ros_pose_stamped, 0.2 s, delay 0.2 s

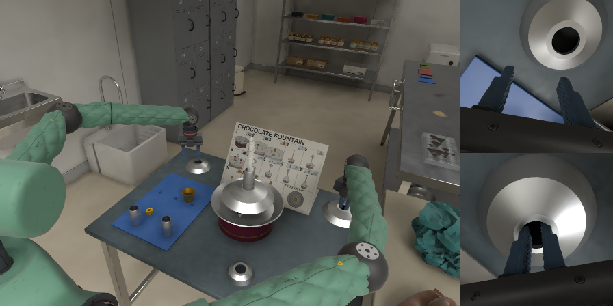R 1007 -503 38, 0 0 -100, -37 -93 0, 14. L 953 215 80, -9 -6 -99, 50 -86 0, 54. Base. Camera -51 -490 885, 76 37 -54, 46 -89 3
right_pose: {position: {x: 1.0070, y: -0.5025, z: 0.0380}, orientation: {x: -0.982, y: 0.191, z: 0.000, w: 0.001}}
right_gripper: {position: 0.0141}
left_pose: {position: {x: 0.9529, y: 0.2149, z: 0.0803}, orientation: {x: 0.964, y: 0.260, z: -0.051, w: 0.015}}
left_gripper: {position: 0.0544}
base: {forward: 0.0000, left: 0.0000, turn_left: 0.000}

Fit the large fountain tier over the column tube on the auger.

right_pose: {position: {x: 1.0068, y: -0.5022, z: 0.0401}, orientation: {x: -0.982, y: 0.191, z: 0.001, w: 0.001}}
right_gripper: {position: 0.0200}
left_pose: {position: {x: 0.9526, y: 0.2144, z: 0.0804}, orientation: {x: 0.964, y: 0.259, z: -0.050, w: 0.015}}
base: {forward: 0.0001, left: 0.0000, turn_left: 0.000}
